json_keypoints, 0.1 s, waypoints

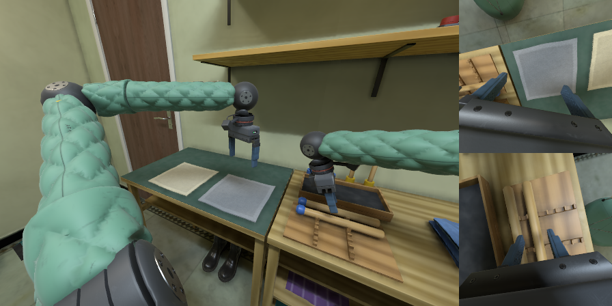R 657 242 91, 17 -37 -91, -91 -42 1, 47. L 480 499 214, 0 0 -100, 0 100 0, 110. Base. Camera 114 82 451, 55 75 -37, 80 -59 0
{"right": {"points": [637.3, 287.1, 201.0, 687.6, 256.4, 91.3, 627.1, 228.4, 91.6]}, "left": {"points": [480.1, 498.7, 334.4, 479.8, 563.5, 214.3, 479.9, 433.5, 214.5]}, "base": [0.0, 0.0, 0.000]}

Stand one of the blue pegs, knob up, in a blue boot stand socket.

{"right": {"points": [647.2, 266.8, 151.1, 697.8, 236.4, 41.4, 637.2, 208.5, 41.5]}, "left": {"points": [480.1, 498.6, 334.3, 479.9, 563.5, 214.2, 480.0, 433.5, 214.4]}, "base": [-0.2, 0.6, 0.000]}
